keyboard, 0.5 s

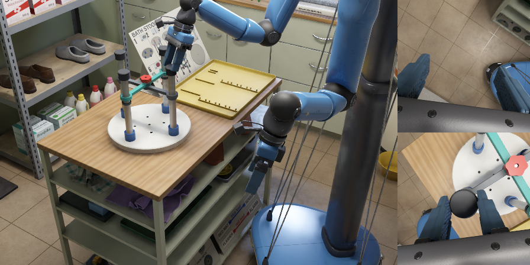R -98 737 1508, -31 93 -21, -56 -1 83, 39. L 139 816 995, -30 95 -7, 17 12 98, 94. Base. Camera 1047, 0 56 83, 100 1 0

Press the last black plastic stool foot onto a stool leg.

R> r14 x10
